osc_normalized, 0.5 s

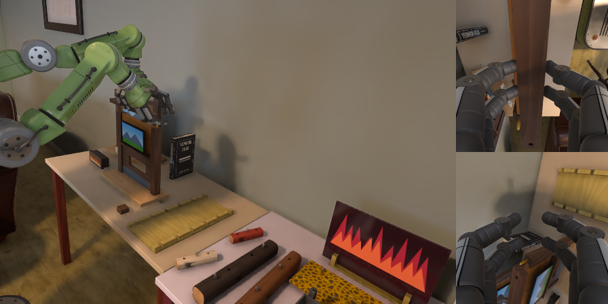R 611 -189 382, 73 -10 -68, -68 -22 -70, 24, tips 18 -20 146, 18 20 147, -18 20 147, -18 -20 147. L 649 78 352, -1 0 -100, -100 2 1, 28, tips 19 20 146, 18 -23 146, -18 -23 146, -18 21 146. Base. Camera 50 -963 627, 71 61 -35, 68 -73 11

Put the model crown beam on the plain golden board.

[0.000, 0.000, 0.000, 0.000, 0.000, 0.000, 0.62, 0.000, 0.000, 0.000, 0.000, 0.000, 0.000, 0.000, 0.000, 0.000, 0.000, 0.000, 0.000, 0.146, -0.005, -0.019, 0.000, 0.000, 0.000, 0.80, 0.000, 0.000, 0.000, 0.000, 0.000, 0.000, 0.000, 0.000, 0.000, 0.000, 0.000, 0.000, 0.000, 0.000, 0.000]
